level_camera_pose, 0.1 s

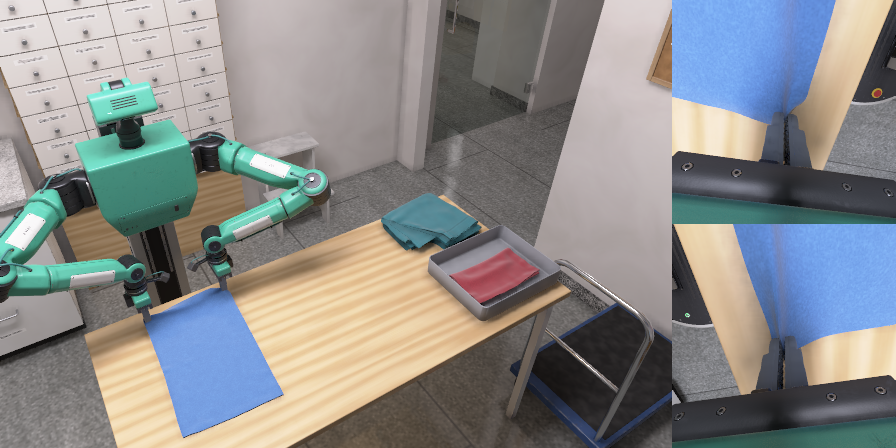R -633 1319 1194, 3 100 -4, 52 -5 -85, 4. L -405 1318 1333, 3 100 -3, -52 4 85, 3. Base. Camera 1369, -1 62 79, 100 1 0
R342830548503600496552495415004 L399830583503600497448504585003 B500500500

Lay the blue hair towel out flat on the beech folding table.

R341832549502600497552497415001 L398832584502600499448502585000
